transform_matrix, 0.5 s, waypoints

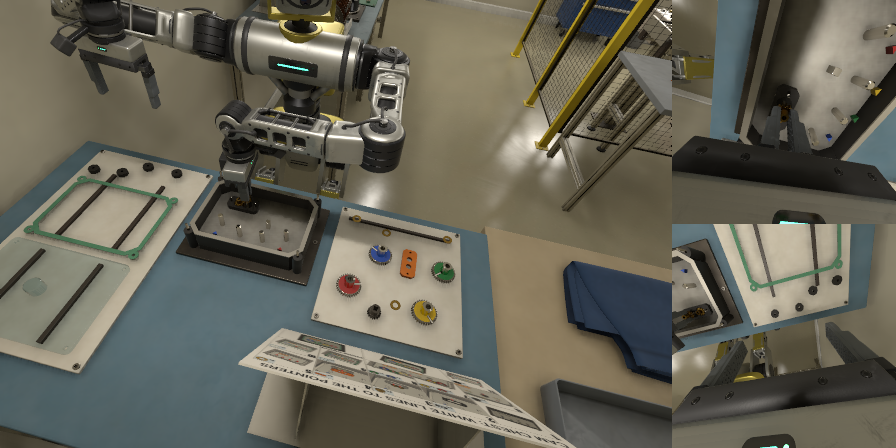R 282 -319 258, 0 -5 -100, -5 -100 5, 110. L 333 -60 76, 0 -1 -100, 100 7 0, 11. Base. Camera 873 196 692, -63 -3 -77, -17 98 11
right matrix: 0.999 -0.048 -0.003 0.282 -0.048 -0.998 -0.047 -0.319 0.000 0.048 -0.999 0.258; gripper: 0.110
left matrix: -0.074 0.997 0.001 0.333 0.997 0.075 -0.005 -0.060 -0.005 0.000 -1.000 0.076; gripper: 0.011
base: 0.000 0.000 0.000

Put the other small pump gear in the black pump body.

right matrix: 0.999 -0.048 -0.003 0.281 -0.048 -0.998 -0.047 -0.319 0.000 0.047 -0.999 0.257
left matrix: -0.075 0.997 0.001 0.332 0.997 0.075 -0.004 -0.060 -0.004 0.000 -1.000 0.067; gripper: 0.006
